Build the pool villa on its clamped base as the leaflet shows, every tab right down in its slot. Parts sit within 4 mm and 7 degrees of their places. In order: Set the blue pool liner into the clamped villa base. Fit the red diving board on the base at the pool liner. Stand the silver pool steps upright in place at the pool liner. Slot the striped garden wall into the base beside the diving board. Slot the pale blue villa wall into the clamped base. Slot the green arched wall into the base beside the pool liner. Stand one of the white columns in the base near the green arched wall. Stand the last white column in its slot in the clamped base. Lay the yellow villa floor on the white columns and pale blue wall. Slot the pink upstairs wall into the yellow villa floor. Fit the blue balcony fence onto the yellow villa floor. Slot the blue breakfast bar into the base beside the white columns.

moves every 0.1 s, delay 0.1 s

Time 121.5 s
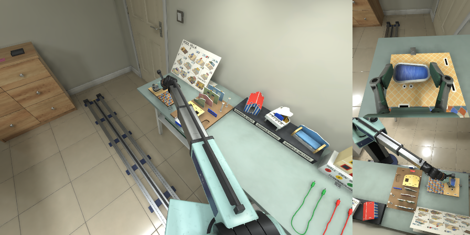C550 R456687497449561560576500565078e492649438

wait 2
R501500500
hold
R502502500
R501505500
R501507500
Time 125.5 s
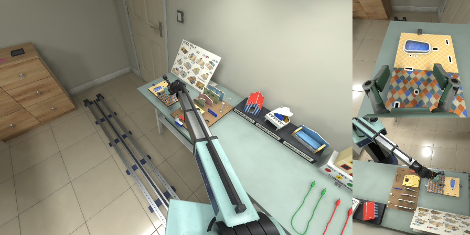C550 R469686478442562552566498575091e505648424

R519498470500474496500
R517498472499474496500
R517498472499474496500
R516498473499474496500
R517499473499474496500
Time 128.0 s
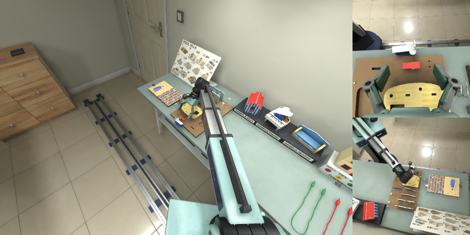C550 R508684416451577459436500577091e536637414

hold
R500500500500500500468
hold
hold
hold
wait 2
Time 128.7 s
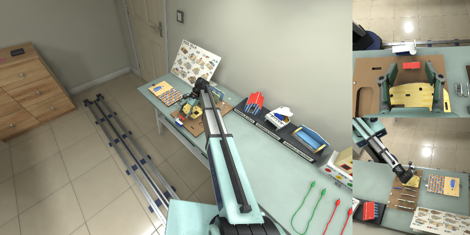C550 R508684416451577459436500577062e536638414

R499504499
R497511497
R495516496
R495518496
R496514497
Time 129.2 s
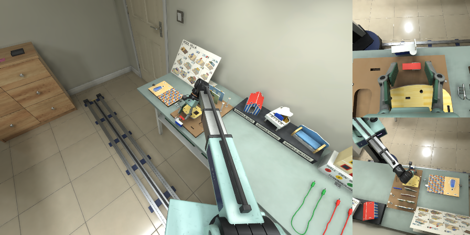C550 R507686415451577459436500577059e536640414

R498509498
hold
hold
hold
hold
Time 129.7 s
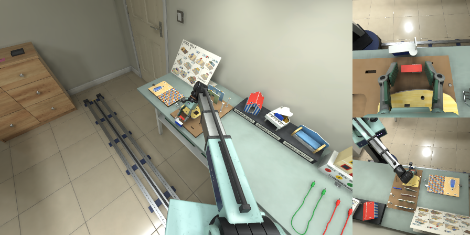C550 R506690414451577459436500577059e535643413

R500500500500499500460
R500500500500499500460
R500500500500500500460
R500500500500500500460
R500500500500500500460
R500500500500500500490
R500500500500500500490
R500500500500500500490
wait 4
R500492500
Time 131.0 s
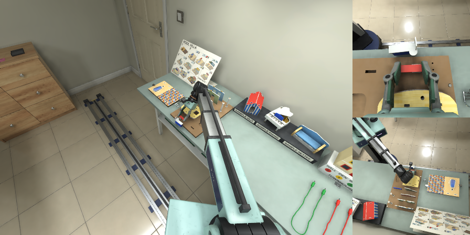C550 R506690414451577459436500576045e535643413

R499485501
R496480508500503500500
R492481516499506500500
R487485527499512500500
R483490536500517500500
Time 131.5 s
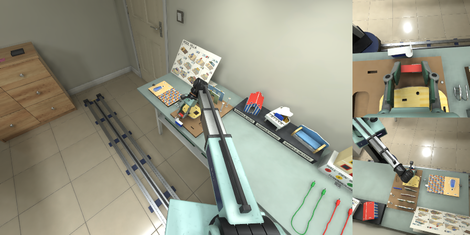C550 R505684417450577461439500579045e534639414

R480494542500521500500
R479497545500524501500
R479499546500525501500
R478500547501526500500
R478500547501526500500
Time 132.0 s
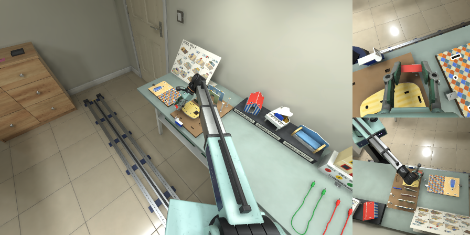C550 R497682435440577477465501594045e532637422

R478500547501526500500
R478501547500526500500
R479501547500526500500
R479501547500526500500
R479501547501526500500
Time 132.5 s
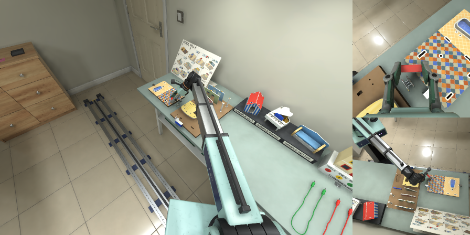C550 R488683454436577500501501600045e527637428

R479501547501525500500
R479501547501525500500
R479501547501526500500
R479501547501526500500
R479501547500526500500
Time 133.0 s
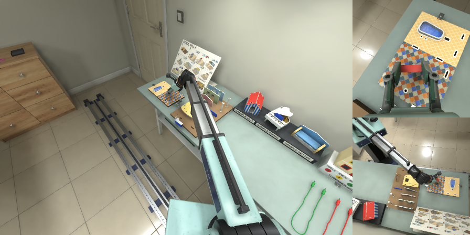C550 R479683473441577523536500593045e517637435

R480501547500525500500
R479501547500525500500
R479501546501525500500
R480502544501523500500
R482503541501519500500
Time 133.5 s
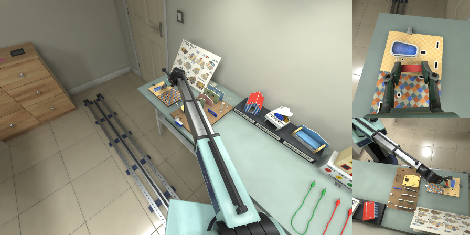C550 R471684492452577542566500575045e504638443

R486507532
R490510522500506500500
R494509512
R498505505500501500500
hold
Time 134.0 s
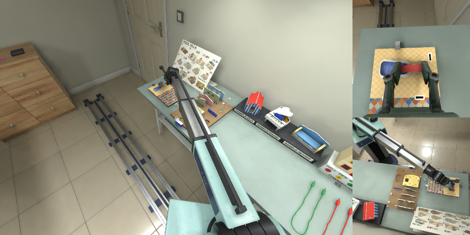C550 R466687503459577548576500565045e495640451

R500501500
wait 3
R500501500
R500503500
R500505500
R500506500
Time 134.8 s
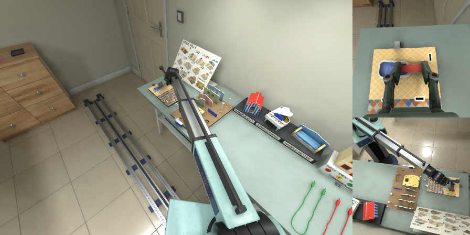C550 R466688503459577549576500565045e495641451

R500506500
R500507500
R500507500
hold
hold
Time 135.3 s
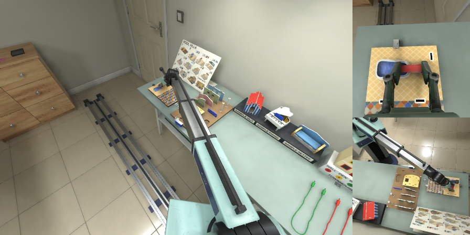C550 R466690503459577549576500565045e495643451

hold
hold
R500501500500500500515
hold
hold
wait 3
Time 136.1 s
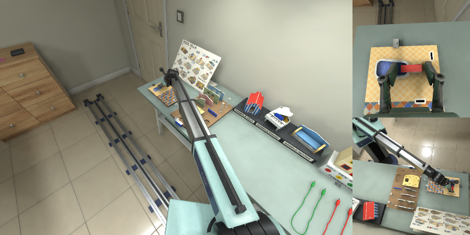C550 R466691503459577549576500565060e495644451

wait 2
R503488497
R506476493501500500500
R508468489504500498500
R508468487508499495500
R507473488512498492500
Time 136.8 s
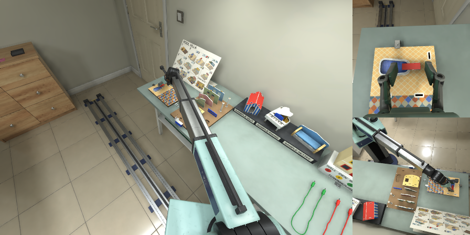C550 R467685502459576550576499565060e496639449

R507478489516497489500
R506484490518496486500
R505487491519495484500
R504489492520494484500
R504491493519494484500
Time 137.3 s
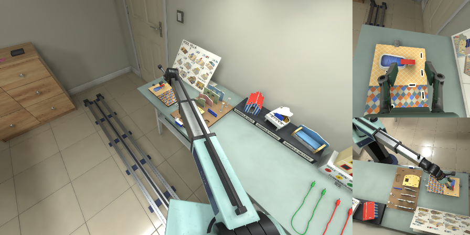C550 R470676497468570564571473565060e494634437

R504492493519494483500
R504492494519494483500
R503492493519493483500
R503492493518493483500
R503493493518493483500
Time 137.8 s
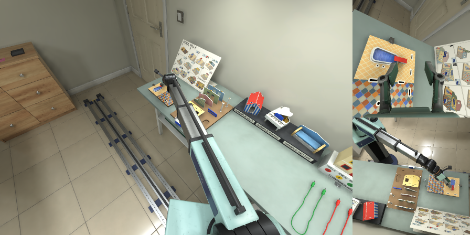C550 R472672494477557579555441559060e492638426

R503493493518493483500
R503494493518492483500
R503493492517492483500
R503493492517492482500
R504493492517492482500
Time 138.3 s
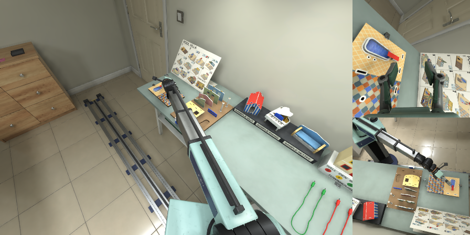C550 R473669491480541589532417546060e491643417

R504494492517491482500
R504495492517491483500
R503494491517491483500
R503495491516491483500
R503495491516491482500
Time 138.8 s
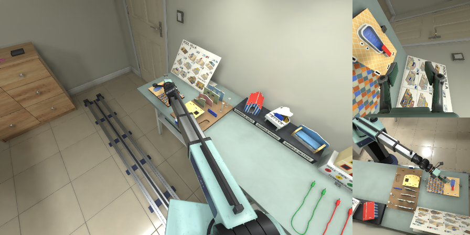C550 R474667488477525594505404526060e494649411

R503495491516490482500
R503495491516490482500
R503496491516490482500
R504497490515490482500
R504497490515489482500
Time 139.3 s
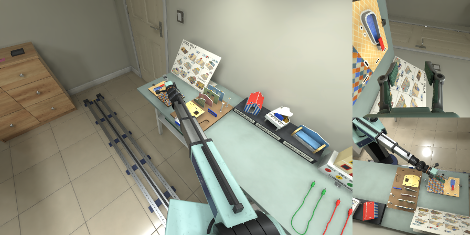C550 R476665484468510594478403503060e500654407

R503496490515489482500
R503496490515489483500
R503497490515488483500
R503498490515488483500
R503498490515488482500
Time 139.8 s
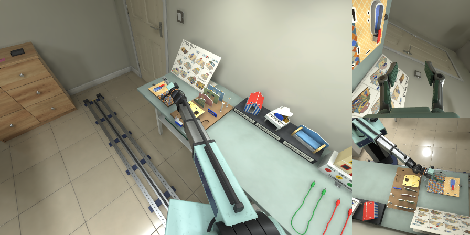C550 R477663480455500590456413478060e508658406

R503498490514488482500
R504498489514488482500
R503499489514487483500
R504499489514487483500
R504500490513486483500
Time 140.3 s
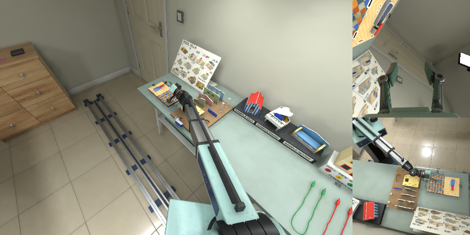C550 R478662476440496580442434453060e516659407

R504500489513486483500
R504500489513486483500
R504500489513485483500
R504500489513485483500
R504501489512484483500
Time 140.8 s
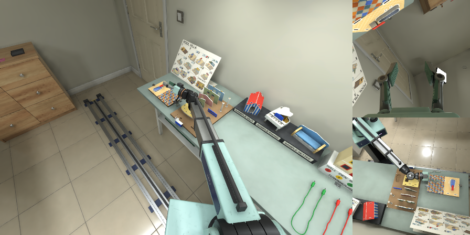C550 R480662472425498566440459431060e525658410

R503502489512484483500
R504502489511484483500
R505502489511484483500
R504502489510483483500
R504503489510483484500
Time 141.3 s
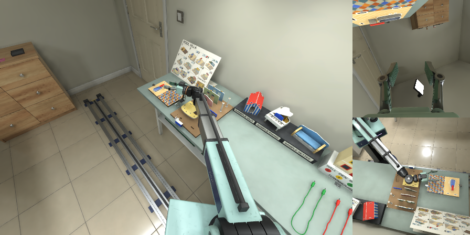C550 R482663467413508548451486414060e532653415

R505503489509482484500
R505503489509482484500
R505504489508481484500
R504504489507481484500
R504504489507481484500
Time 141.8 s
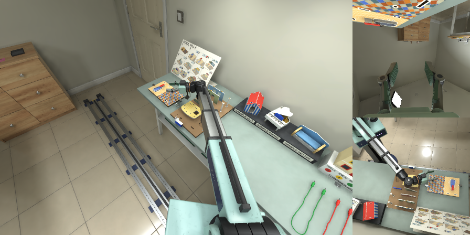C550 R483664463407524528473507404060e537647422

R505504489506480484500
R505505489505480484500
R505505490504480484500
R505505489503479485500
R505506489503479485500
